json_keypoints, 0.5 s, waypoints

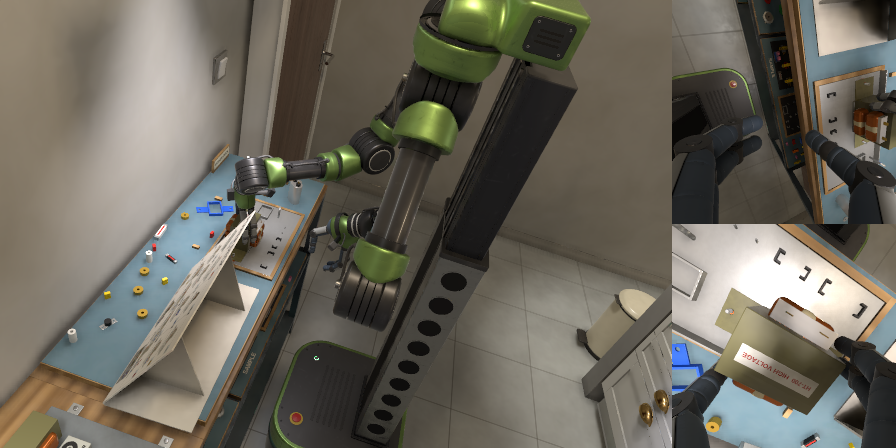R 463 25 95, -8 -3 -100, -59 81 2, 101, tips 0 -60 145, 12 58 147, -12 58 147. L 218 99 143, 35 0 -94, 90 -27 33, 43, tips 0 30 145, 12 -30 147, -12 -30 147. Base. Camera 135 1051 1021, 6 -78 -62, -95 -23 21
{"right": {"points": [472.0, 28.4, 214.3, 498.5, -24.1, 93.5, 427.5, 73.3, 95.8], "thumb": [0.0, -59.7, 145.2], "index": [11.5, 58.4, 146.8], "middle": [-11.5, 57.5, 146.5]}, "left": {"points": [176.5, 99.7, 255.2, 246.4, 90.8, 153.1, 189.5, 108.1, 132.1], "thumb": [0.0, 30.5, 145.2], "index": [11.5, -29.7, 146.6], "middle": [-11.5, -29.6, 146.5]}, "base": [0.0, 0.0, 0.000]}

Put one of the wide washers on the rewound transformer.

{"right": {"points": [481.1, -42.8, 264.2, 485.0, -92.6, 144.8, 464.6, 2.4, 144.0], "thumb": [0.0, -45.3, 145.3], "index": [11.5, 46.7, 146.8], "middle": [-11.5, 44.8, 146.5]}, "left": {"points": [176.5, 99.7, 255.4, 246.4, 90.8, 153.3, 189.4, 108.2, 132.3], "thumb": [0.0, 30.8, 145.2], "index": [11.5, -30.3, 146.2], "middle": [-11.5, -30.1, 146.2]}, "base": [-0.1, 0.2, 0.000]}
